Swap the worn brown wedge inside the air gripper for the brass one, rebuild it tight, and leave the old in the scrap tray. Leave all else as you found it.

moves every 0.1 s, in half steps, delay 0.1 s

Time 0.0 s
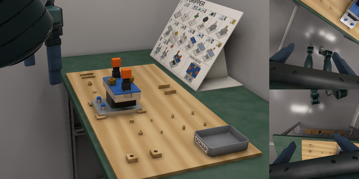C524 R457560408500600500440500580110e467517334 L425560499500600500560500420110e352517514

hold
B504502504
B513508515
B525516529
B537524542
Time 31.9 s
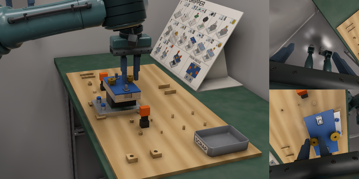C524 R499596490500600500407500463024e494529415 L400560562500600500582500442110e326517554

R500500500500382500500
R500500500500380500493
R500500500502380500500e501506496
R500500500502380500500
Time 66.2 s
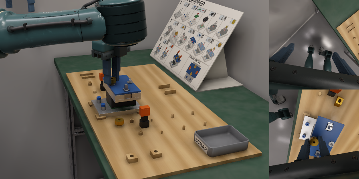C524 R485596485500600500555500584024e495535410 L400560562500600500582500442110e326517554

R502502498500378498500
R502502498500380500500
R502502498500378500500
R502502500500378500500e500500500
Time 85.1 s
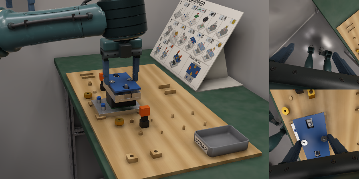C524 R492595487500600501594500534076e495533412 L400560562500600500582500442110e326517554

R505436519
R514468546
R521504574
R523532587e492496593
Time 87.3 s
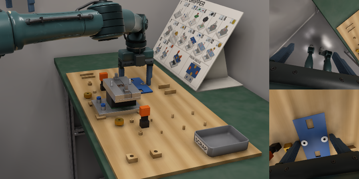C524 R503617528501600500594499534086e483546457 L400560562500600500582500442110e326516554

R493414471
R485416446
R479430424e533450409
R474444409e530456402
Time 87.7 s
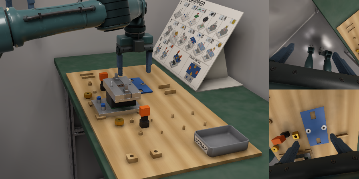C524 R502602522501600500594499534089e488537449 L400560562500600499582500442110e326516554

R473458401
R473468399
R473484399500502500500
R474502409
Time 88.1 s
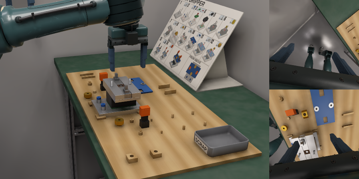C524 R496592502501600500594499534089e493530427 L400560562500600499582500442110e326517554

R481526436
R490540467
R496532487
hold
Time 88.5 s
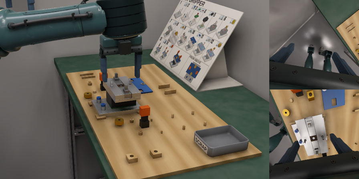C524 R492596488501600501594499533089e495533413 L400560562500600500582500442110e326517554

hold
hold
R500520500
R500538500
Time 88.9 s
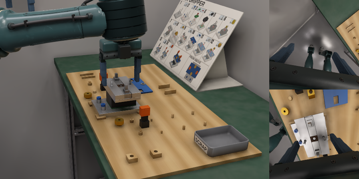C524 R492598487501600500594499533089e495533412 L400560562500600500582500442110e326517554

R502534500
R502516500
hold
hold
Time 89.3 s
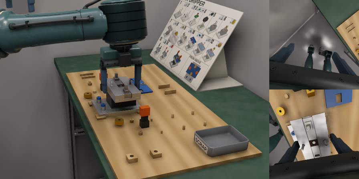C524 R492604487501600500594499533089e495535413 L400560562500600500582500442110e326517554

R500502500500500500480
hold
hold
hold
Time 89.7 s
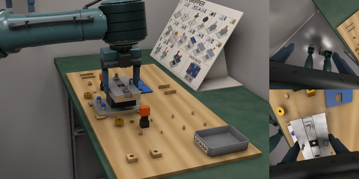C524 R492604487501600500594499533076e495535413 L400560562500600500582500442110e326517554

hold
hold
R500472500500500500490e498484498
R500442500
R500412502
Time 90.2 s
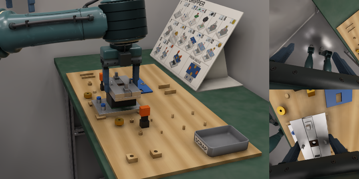C524 R492601487500600500594500533076e495535413 L400561562500600499582500442110e326517554

R502404502
R519424507
R537460514
R558500520
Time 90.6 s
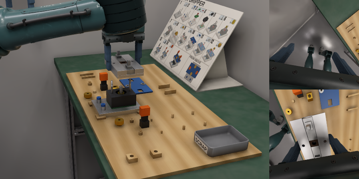C524 R495585488500600500594500533076e494530412 L400560562500600500582500442110e326517554

R571526526
R580544527500500500500
R576550528e501516542
R563560524e501522542
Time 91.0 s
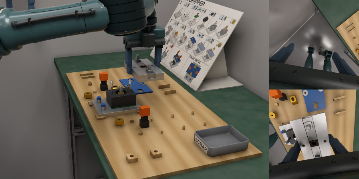C524 R511592493500600500594500533076e495532419 L400560562500600500582500442110e326517554

R550570518e500528536
R528580509e500532526
R509580503e501530516
R498562500
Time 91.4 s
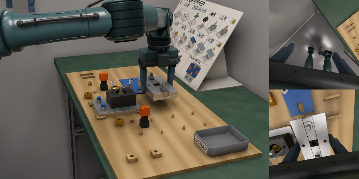C524 R519609497500600500594500533076e495538427 L400561562500600500582500442110e326517554

R500538498
R500514500
R498506500500500500510
R498504498500500502509
